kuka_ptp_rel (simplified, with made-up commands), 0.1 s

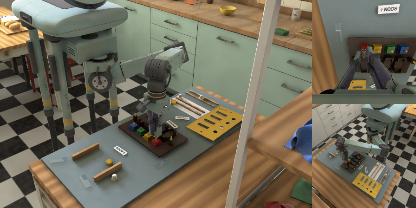R joints -51 109 71 107 67 101 28, 663 -53 92, 1 0 -100, -100 -1 -1, 14. Torso joints 567. Base. Camera 1330 -679 770, -62 58 -53, 67 74 1

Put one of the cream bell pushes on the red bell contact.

PTP_REL {A1 -0.07, A2 -0.09, A3 0.08, A4 0.10, A5 0.09, A6 -0.07, A7 0.02}
GRIP(7.3)
